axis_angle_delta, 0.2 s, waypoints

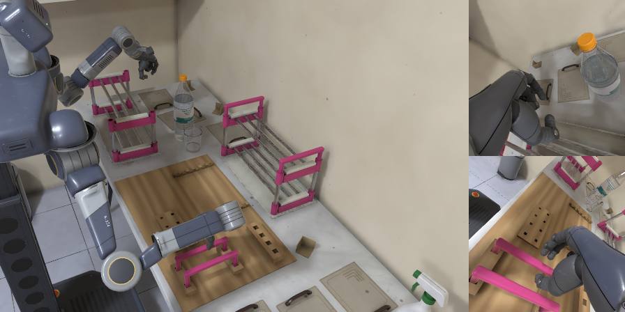R 392 -322 875, 0 0 -100, 0 100 0, 33, tips 15 23 124, 23 70 125, 6 71 125, -10 40 67, -22 39 59. L 514 457 1045, 0 0 -100, -85 -52 0, 16, tips 17 -25 106, 17 -69 108, 6 -44 74, -10 -40 66, -21 -39 59. Base. Camera -9 -1087 1868, 43 67 -61, 87 -50 6

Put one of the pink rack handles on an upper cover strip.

right position: 0.0 -3.5 -1.5; rotation: -0.13 0.06 0.99 0.4; gripper: 3.4; thumb: 0.0 0.0 0.0; index: 0.0 0.0 0.0; middle: 0.0 0.0 0.0; ring: 0.0 0.0 0.0; little: 0.0 0.0 0.0
left position: 0.8 -5.1 1.0; rotation: -0.03 -0.02 -1.00 9.6; gripper: 1.7; thumb: 0.0 0.0 0.0; middle: 0.0 0.0 0.0; ring: 0.0 0.0 0.0; little: 0.0 0.0 -0.1
base: 0.0 0.0 0.0
